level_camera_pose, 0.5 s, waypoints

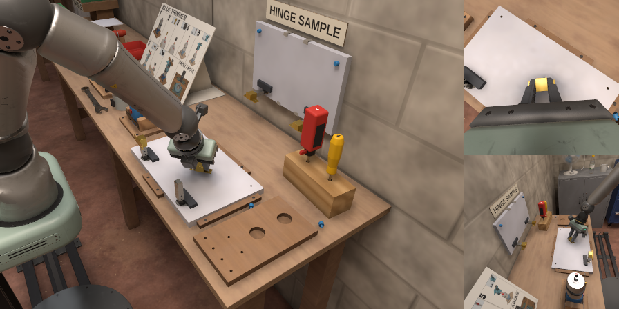R -76 580 759, 13 87 48, 96 0 -26, 22. Camera 624, 1 58 81, 100 -1 0
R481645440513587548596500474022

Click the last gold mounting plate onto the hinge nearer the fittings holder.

R478634433504599511590501457000
